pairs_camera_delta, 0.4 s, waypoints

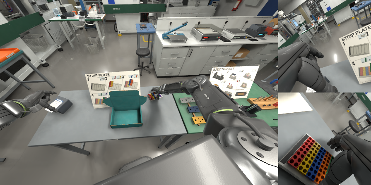R 153 24 896, 0 64 77, -39 -71 59, 81, tips 13 -19 98, 17 98 99, 3 98 100, -10 99 97, -24 96 80. L -405 41 445, 11 33 94, 38 86 -34, 59, tips 13 10 103, 13 -86 105, 5 -36 62, -9 -34 56, -18 -33 50. Base. Head -19 50. Camera 724, 0 -64 -77

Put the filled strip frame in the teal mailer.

R: position x=+0 y=+5 z=+10 rotation rx=+0.2 ry=+0.1 rz=+0.0 thumb thumb_x=+0 thumb_y=-1 thumb_z=+0 index index_x=+0 index_y=+1 index_z=+1 middle middle_x=+0 middle_y=+0 middle_z=+0 ring ring_x=+0 ring_y=+0 ring_z=+0 little little_x=+0 little_y=+0 little_z=+0 | L: position x=+0 y=+0 z=+0 grip=-1 thumb thumb_x=+0 thumb_y=+0 thumb_z=+0 index index_x=+0 index_y=-3 index_z=-1 middle middle_x=+0 middle_y=-1 middle_z=-1 ring ring_x=+0 ring_y=+0 ring_z=-1 little little_x=+0 little_y=+0 little_z=+0 | base forward=+0 left=+0 turn_left=+0.0 | head pan=+0.1 tilt=+0.0
